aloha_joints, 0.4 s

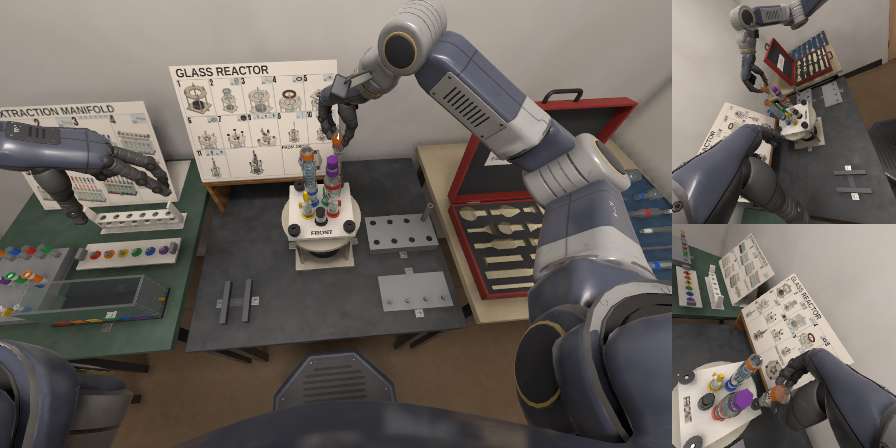R joints 29 81 -64 89 70 -80 15, 544 -47 361, 0 0 -100, 77 64 0, 20, tips 15 28 124, 23 64 125, 6 63 126, -10 43 56, -22 42 51. L joints 79 79 -52 104 112 -100 -34, 369 296 404, 0 0 -100, -44 90 0, 96, tips 15 11 123, 24 -105 124, 6 -105 125, -10 -40 66, -22 -39 59. Torso joints 646. Base. Camera 103 -5 718, 53 -5 -84, -8 -100 0
[1.386, 1.373, -0.905, 1.814, 1.958, -1.745, -0.586, 1.00, 0.015, 0.011, 0.123, 0.024, -0.105, 0.124, 0.006, -0.105, 0.125, -0.010, -0.040, 0.066, -0.022, -0.039, 0.059, 0.499, 1.421, -1.119, 1.557, 1.223, -1.393, 0.259, 0.21, 0.015, 0.028, 0.124, 0.023, 0.064, 0.125, 0.006, 0.063, 0.126, -0.010, 0.043, 0.056, -0.022, 0.042, 0.051, 0.646, 0.000, 0.000, 0.000]

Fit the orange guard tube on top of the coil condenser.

[1.386, 1.374, -0.904, 1.814, 1.959, -1.745, -0.585, 1.00, 0.015, 0.011, 0.123, 0.024, -0.105, 0.125, 0.006, -0.105, 0.125, -0.010, -0.040, 0.065, -0.021, -0.039, 0.059, 0.318, 1.581, -1.059, 1.440, 1.266, -1.479, 0.354, 0.05, 0.015, 0.041, 0.121, 0.023, 0.058, 0.123, 0.006, 0.056, 0.123, -0.010, 0.043, 0.056, -0.022, 0.041, 0.051, 0.646, 0.000, 0.000, 0.000]
